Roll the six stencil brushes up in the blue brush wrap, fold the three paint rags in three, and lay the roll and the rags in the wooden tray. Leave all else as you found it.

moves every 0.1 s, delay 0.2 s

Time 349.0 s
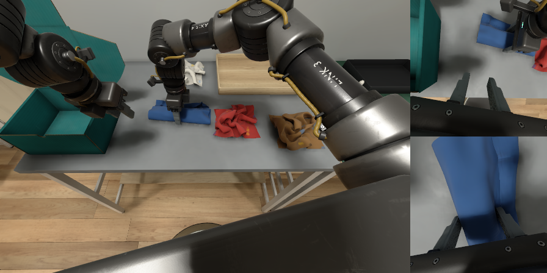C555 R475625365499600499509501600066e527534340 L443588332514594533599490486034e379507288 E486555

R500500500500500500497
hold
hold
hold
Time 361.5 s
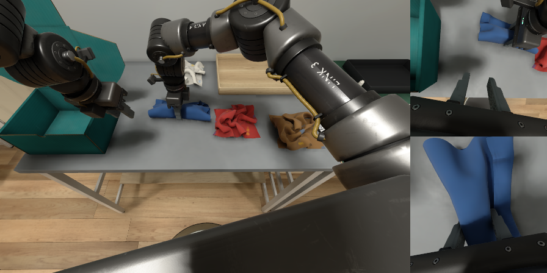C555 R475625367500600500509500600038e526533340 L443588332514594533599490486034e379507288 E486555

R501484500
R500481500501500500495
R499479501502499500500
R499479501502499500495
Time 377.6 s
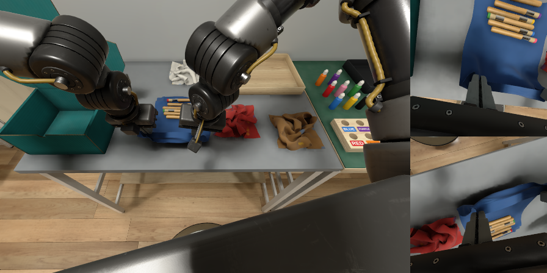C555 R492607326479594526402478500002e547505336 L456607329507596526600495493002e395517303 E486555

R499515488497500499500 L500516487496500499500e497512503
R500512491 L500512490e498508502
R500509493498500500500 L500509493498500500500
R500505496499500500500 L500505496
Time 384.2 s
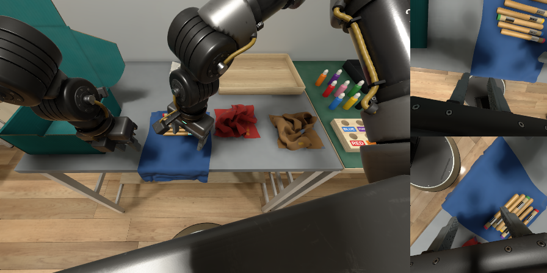C555 R486604325486599507423485561079e547506336 L447601314511598516599490493034e382513293 E486555

R494502521497518498500e495504501 L496493508501500499500
R494503520497517499500 L496493508
R494503520497517499500 L497494508
R494502520497518498500 L497493509501500500500
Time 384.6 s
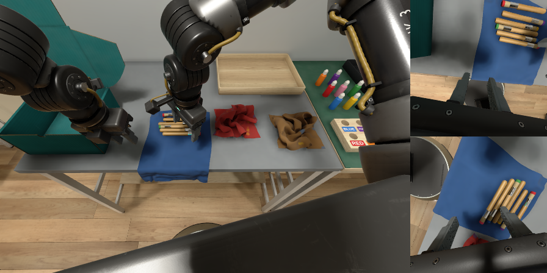C555 R484605333490599505440490579079e545507337 L445598318513598517599488493034e380512291 E486555

R494502520497518498500 L497493508501500499500
R493502521498518498500 L496493508501500499500e497495495
R493503521498517498500 L496493508
R494503520498517498500 L497493508
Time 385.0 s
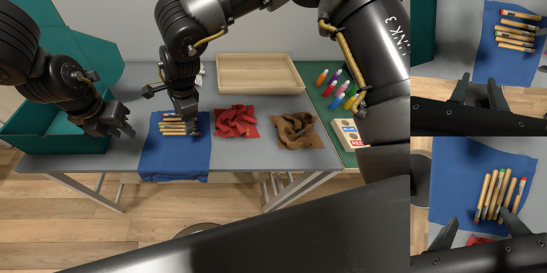C555 R481606342493600503461495592079e542510338 L444595321513597518599488493034e379511290 E486555

R495502519498517498500 L497494508501500499500
R495502518499516498500 L497494507
R495502516499514498500 L497495506
R495502514499512498500 L497495505
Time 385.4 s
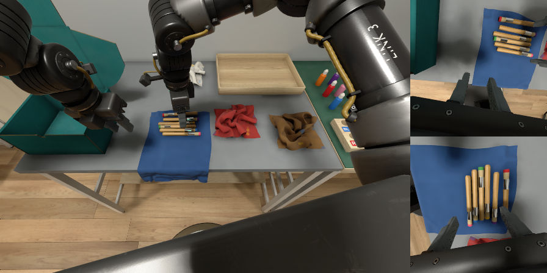C555 R479607349497600501483498599079e537514338 L442593324514597519599487492034e378510288 E486555

R496501512500510498500 L498496505
R497501510500509499500 L499497504
R498501508500507499500 L499497503501500499500
R498501506500505499500 L499498503
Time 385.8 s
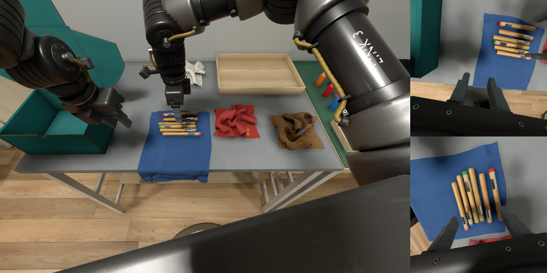C555 R477607355499600500499500600079e533516338 L441591326515597519599487492034e378510288 E486555

R499500504500503500500
R500500502500502500500
hold
R500500500
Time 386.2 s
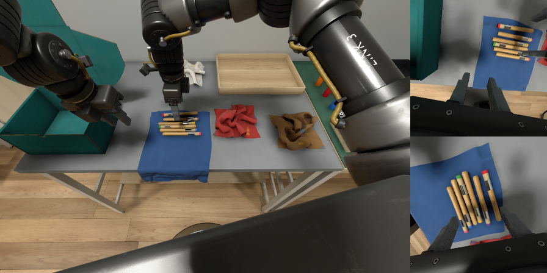C555 R477608357500600500504500600079e532517338 L441591327515597520599486492034e377510287 E486555

hold
hold
R501500499 L500499500
R506501494e507496501
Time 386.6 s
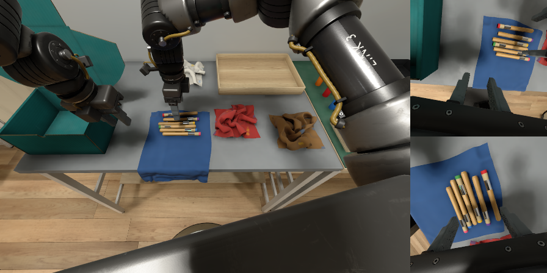C555 R477608357500600500504500600079e532517337 L441591327515597520599486492034e377510287 E486555

R513503488500499500500e514495503
R520505480e522496505
R524507475500498500500e526500507
R526507474e526500506
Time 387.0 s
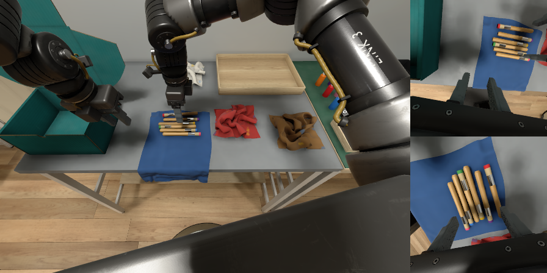C555 R481609352500600500503500600079e537516339 L441591327515597520599486492034e377510287 E486555

R527508474499498500500e524499505
R525507475e522500504
R523507477499499500500
R520508479500499500500
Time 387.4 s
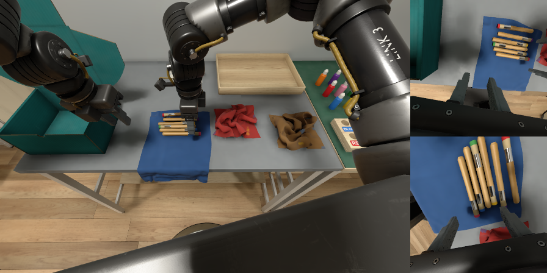C555 R491612342500600500501500600079e547515341 L441591327515597520599486492034e377510287 E486555

R517510480
R513512483
R510513485
R507514490
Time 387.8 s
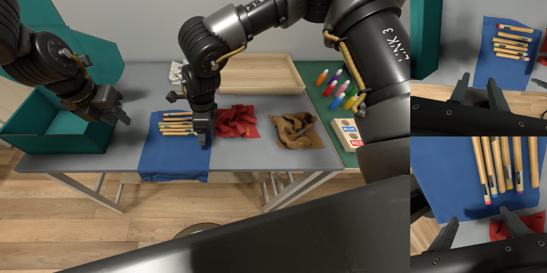C555 R498616334500600500500500600079e552517342 L441590327515597520599486492034e377510287 E486555

R504515493
R502514497
R501512498
R500510500
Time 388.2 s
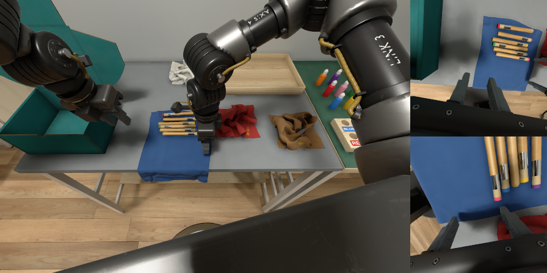C555 R500621331500600500500500600079e552522343 L441590327515597520599486492034e377510287 E486555

R499507500
R496504500
R493501499
R491500499
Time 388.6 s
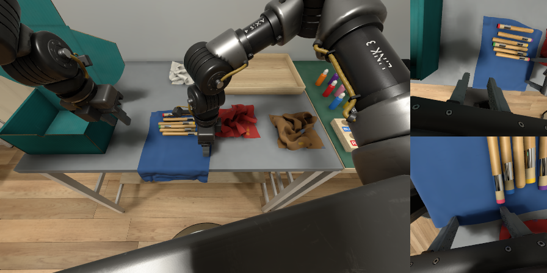C555 R500624331500600500500500600079e551524344 L441590327515597520599486492034e377510287 E486555

R490500499
R491500500e490498498
R492500500
R494500500
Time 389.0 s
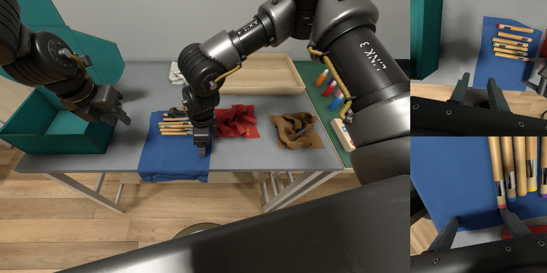C555 R496625330500600500500500600079e547525344 L441590327515597520599486492034e377510287 E486555

R496499500
R499494500
R501489501
R500483503
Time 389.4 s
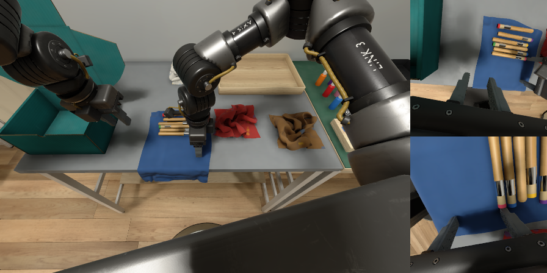C555 R494624330500600500500500600079e545524343 L441591327515597520599486492034e377510287 E486555

R495480507
R488485512499499500500
R482494515
R480499517499500500500
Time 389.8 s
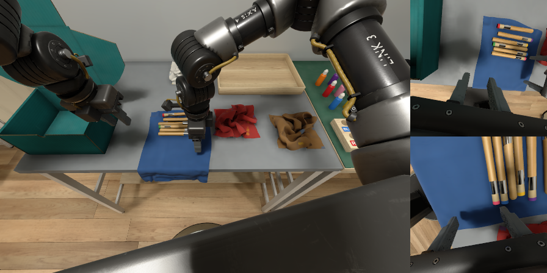C555 R492617333500600500500500600079e546519342 L441591327515597520599486492034e377510287 E486555

R481500517499500500500
R482500515499500500500
R483500514499500500500
R485500513e485500496
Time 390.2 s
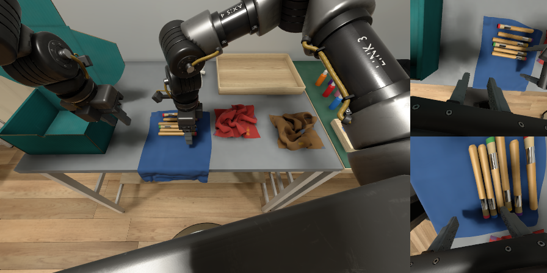C555 R485617340500600498499502600079e540521341 L441591327515597520599486492034e377510287 E486555

R486500512
R487500511500500500500
R489502509
R492505507
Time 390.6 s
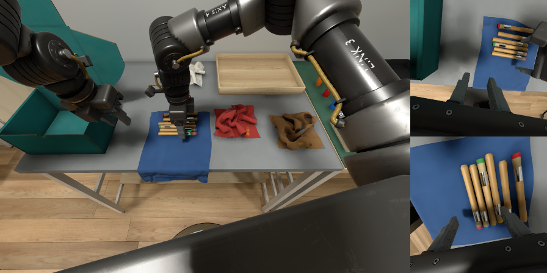C555 R479617345500600497500503600079e534521340 L441591327515597520599486492034e377510287 E486555

R494507504
R496508503
R498507502
R499506501
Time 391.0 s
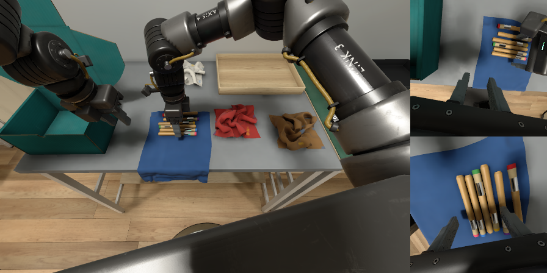C555 R476620347500600497500503600079e531524339 L441591327515597520599486492034e377510287 E486555

R499504501
hold
R500501500
hold
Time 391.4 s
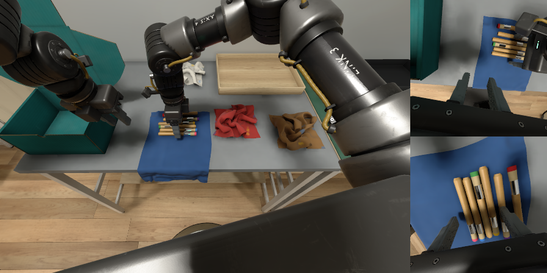C555 R476621347500600497500503600079e530525340 L441591327515597520599486492034e377510287 E486555

R500500500499500500500
hold
hold
hold
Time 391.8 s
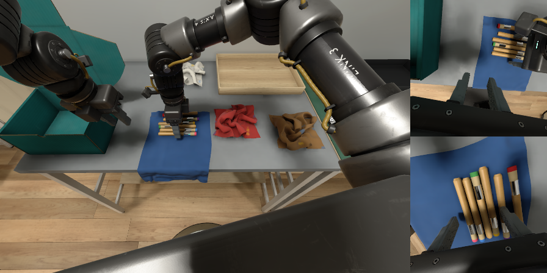C555 R476622348500600496500504600079e530525340 L441591327515597520599486492034e377510287 E486555

R500501499
hold
R500501501
R500500504
R500501504
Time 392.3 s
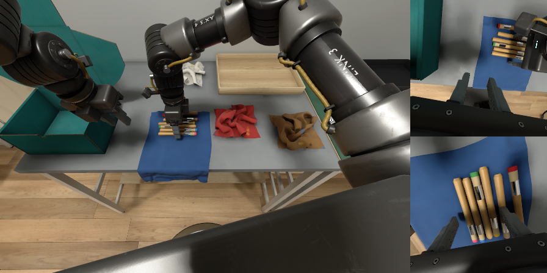C555 R475622348500600497500503600080e530525340 L441591327515597520599486492034e377510287 E486555

R500500506
R500500505
R500500505
R500500505
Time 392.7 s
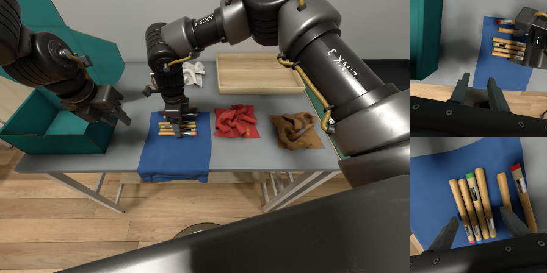C555 R476622350500600496500504600079e530526340 L441591327515597520599486492034e377510287 E486555

R500500505
R500500504
R500499503
R500496502
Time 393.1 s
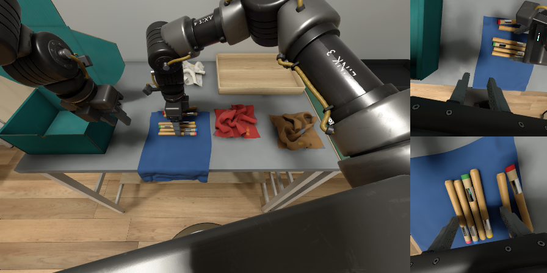C555 R475622352500600496500504600079e530526340 L441591327515597520599486492034e377510287 E486555

R500492500
R499492496501500500500
R498495492502500500500
R497498489502500500500
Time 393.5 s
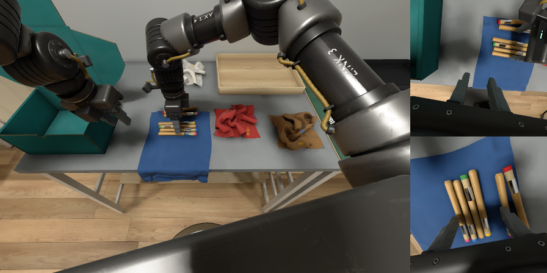C555 R475620352500600497500503600079e530525339 L441591327515597520599486492034e377510287 E486555

R497499489502500500500
R498500490
R498500492501500500500
hold
